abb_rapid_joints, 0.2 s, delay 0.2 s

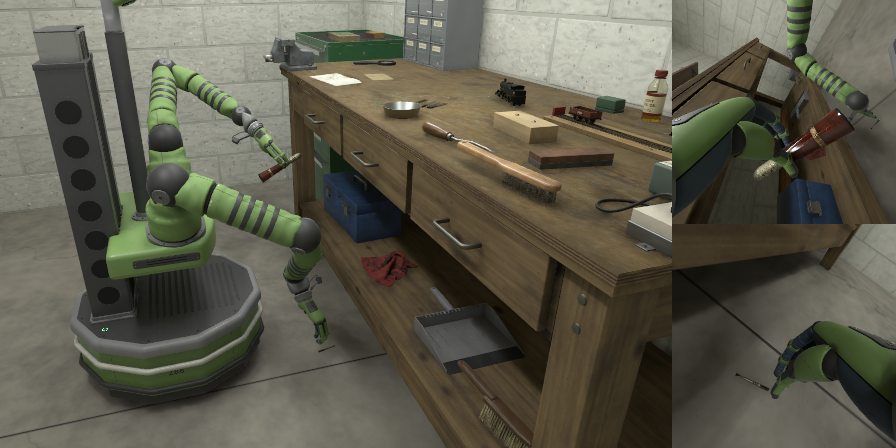R joints 27 101 23 93 48 -79 -5, 490 -165 71, 7 9 -99, 25 -97 -7, 13, tips 15 28 146, 23 55 144, 6 56 143. L joints 91 41 87 143 -17 8 -100, 473 211 611, 58 -18 -80, -5 97 -25, 23, tips 15 -24 147, 23 -61 144, 5 -62 144. Torso joints 98. Camera 90 -1688 1230, 27 87 -41, 95 -30 -1
T_ROB_R: MoveAbsJ [26.9,101.4,23.3,92.9,48.5,-79.2,-5.3], vmax, fine, tool0;
T_ROB_R: g_MoveTo 12.8;
T_ROB_R: Set_thumb [15.3,27.6,146.3];
T_ROB_R: Set_index [23.0,55.4,143.8];
T_ROB_R: Set_middle [5.9,55.5,143.5];
T_ROB_L: MoveAbsJ [91.2,41.0,86.7,143.5,-16.6,8.0,-100.3], vmax, fine, tool0;
T_ROB_L: g_MoveTo 23.1;
T_ROB_L: Set_thumb [14.7,-23.6,147.2];
T_ROB_L: Set_index [23.4,-61.5,143.7];
T_ROB_L: Set_middle [5.1,-61.8,144.1];
Set_torso [98.4];

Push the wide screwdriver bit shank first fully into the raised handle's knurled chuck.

T_ROB_R: MoveAbsJ [25.4,105.8,22.9,81.6,53.1,-74.0,-14.9], vmax, fine, tool0;
T_ROB_R: Set_thumb [15.2,27.1,146.1];
T_ROB_R: Set_index [23.0,55.1,143.8];
T_ROB_R: Set_middle [5.8,55.1,143.4];
T_ROB_L: MoveAbsJ [91.3,41.1,86.7,143.5,-16.6,7.9,-100.4], vmax, fine, tool0;
T_ROB_L: g_MoveTo 8.1;
T_ROB_L: Set_thumb [16.9,-46.5,145.8];
T_ROB_L: Set_index [20.9,-44.9,137.0];
T_ROB_L: Set_middle [4.9,-51.6,139.9];
